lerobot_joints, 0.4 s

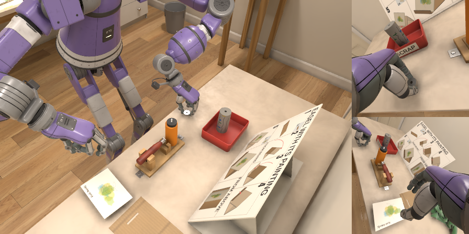R joints 34 67 9 106 90 -82 -30, 439 -370 221, 0 0 -100, 72 70 0, 51, tips 15 14 124, 24 80 125, 7 80 125, -10 40 66. L joints 100 24 -119 118 31 -91 132, 411 66 15, 1 0 -100, -92 -38 0, 9, tips 15 -28 124, 15 -62 125, 6 -43 71, -10 -40 63. Torso joints 452. Base. Camera 887 -520 803, -46 50 -74, 72 69 2
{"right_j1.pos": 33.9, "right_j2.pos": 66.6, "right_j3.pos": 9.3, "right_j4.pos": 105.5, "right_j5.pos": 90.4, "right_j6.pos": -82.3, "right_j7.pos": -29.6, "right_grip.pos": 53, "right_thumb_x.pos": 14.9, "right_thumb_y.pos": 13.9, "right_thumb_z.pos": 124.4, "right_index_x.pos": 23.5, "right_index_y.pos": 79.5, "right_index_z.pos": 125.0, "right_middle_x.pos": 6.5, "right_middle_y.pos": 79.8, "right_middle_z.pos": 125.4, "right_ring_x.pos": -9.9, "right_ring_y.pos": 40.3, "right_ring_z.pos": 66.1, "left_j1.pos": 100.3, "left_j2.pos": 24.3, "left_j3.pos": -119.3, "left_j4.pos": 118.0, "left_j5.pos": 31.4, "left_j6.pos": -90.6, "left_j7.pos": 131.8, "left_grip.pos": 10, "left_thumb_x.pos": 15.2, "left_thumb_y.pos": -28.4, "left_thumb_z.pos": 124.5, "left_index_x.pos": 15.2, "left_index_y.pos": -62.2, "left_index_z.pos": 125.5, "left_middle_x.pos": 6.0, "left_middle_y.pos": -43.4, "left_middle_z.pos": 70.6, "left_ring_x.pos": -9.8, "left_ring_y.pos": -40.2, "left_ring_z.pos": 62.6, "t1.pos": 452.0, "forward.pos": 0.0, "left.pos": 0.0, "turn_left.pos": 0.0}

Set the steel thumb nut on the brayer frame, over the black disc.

{"right_j1.pos": 33.7, "right_j2.pos": 66.5, "right_j3.pos": 9.2, "right_j4.pos": 105.4, "right_j5.pos": 90.3, "right_j6.pos": -82.3, "right_j7.pos": -29.8, "right_grip.pos": 52, "right_thumb_x.pos": 14.9, "right_thumb_y.pos": 13.9, "right_thumb_z.pos": 124.4, "right_index_x.pos": 23.5, "right_index_y.pos": 79.6, "right_index_z.pos": 125.0, "right_middle_x.pos": 6.5, "right_middle_y.pos": 79.8, "right_middle_z.pos": 125.4, "right_ring_x.pos": -9.9, "right_ring_y.pos": 40.3, "right_ring_z.pos": 65.4, "left_j1.pos": 103.0, "left_j2.pos": 23.0, "left_j3.pos": -116.8, "left_j4.pos": 119.2, "left_j5.pos": 36.3, "left_j6.pos": -93.4, "left_j7.pos": 132.4, "left_grip.pos": 0, "left_thumb_x.pos": 16.1, "left_thumb_y.pos": -42.2, "left_thumb_z.pos": 120.9, "left_index_x.pos": 16.7, "left_index_y.pos": -50.4, "left_index_z.pos": 122.2, "left_middle_x.pos": 6.0, "left_middle_y.pos": -43.5, "left_middle_z.pos": 67.1, "left_ring_x.pos": -9.8, "left_ring_y.pos": -40.7, "left_ring_z.pos": 58.3, "t1.pos": 452.9, "forward.pos": 0.0, "left.pos": 0.0, "turn_left.pos": 0.0}
